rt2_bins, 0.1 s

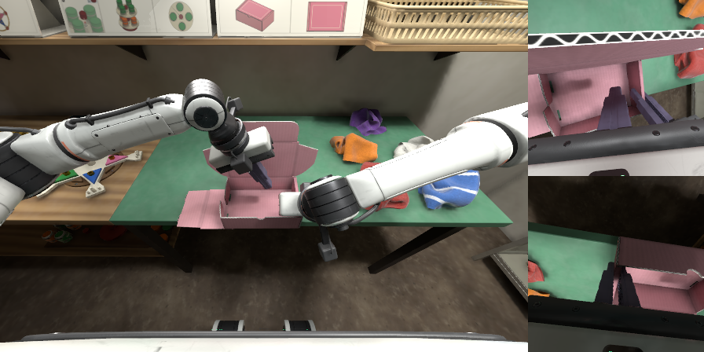R 419 -97 838, 50 0 -87, -1 100 0, 9. L 450 -8 909, 14 -39 -91, 1 -92 39, 0. Base. Head 0 49. Camera 148 0 1280, 66 0 -75, 0 -100 0

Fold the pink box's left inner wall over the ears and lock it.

0 128 128 128 128 128 128 255 127 146 129 125 126 129 254 128 128 128 128 128
